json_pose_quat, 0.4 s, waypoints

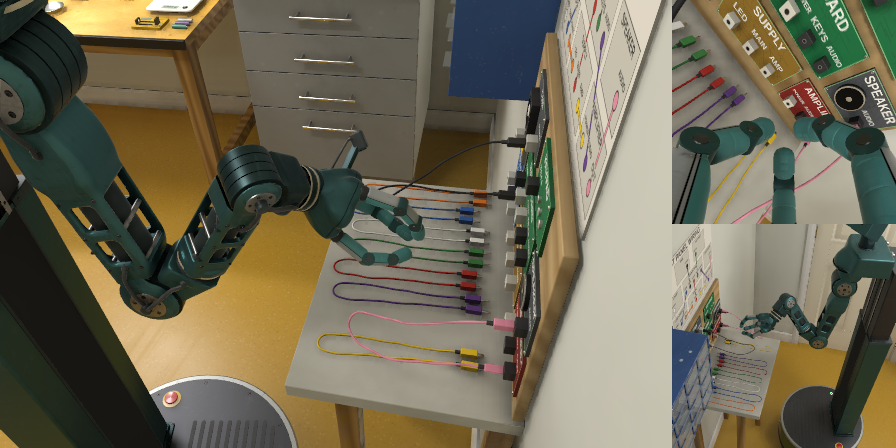R 494 14 179, 84 -12 -53, 8 -94 34, 20, tips 0 -18 152, 16 9 152, -16 10 152. Camera 447 -539 746, -6 72 -69, 100 3 -6
{"arm": {"position": [0.494, 0.014, 0.179], "rotation": [0.131, 0.867, 0.117, 0.467], "gripper": 0.020, "thumb": [0.000, -0.018, 0.152], "index": [0.016, 0.009, 0.152], "middle": [-0.016, 0.010, 0.152]}}

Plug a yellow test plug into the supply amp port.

{"arm": {"position": [0.481, -0.032, 0.094], "rotation": [0.168, 0.864, 0.135, 0.455], "gripper": 0.005, "thumb": [0.000, -0.011, 0.152], "index": [0.010, 0.006, 0.152], "middle": [-0.009, 0.005, 0.153]}}
